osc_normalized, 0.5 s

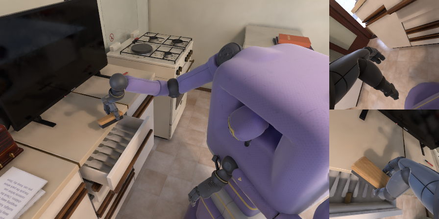R 514 -461 909, -7 25 -97, 31 -92 -26, 38, tips 17 11 105, 26 64 106, 7 64 106. L 279 -29 726, -7 0 -100, -100 0 7, 83, tips 17 11 104, 26 -92 107, 7 -92 107. Camera 621 276 1511, -35 -70 -62, -90 43 2

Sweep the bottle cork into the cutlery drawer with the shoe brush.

[0.001, 0.004, 0.015, 0.000, 0.000, 0.000, 0.45, 0.000, 0.000, 0.000, 0.000, 0.000, 0.000, 0.000, 0.000, 0.000, 0.000, 0.000, 0.000, 0.000, 0.000, 0.000, -1.00, 0.000, 0.000, 0.000, 0.000, 0.000, 0.000, 0.000, 0.000, 0.000]
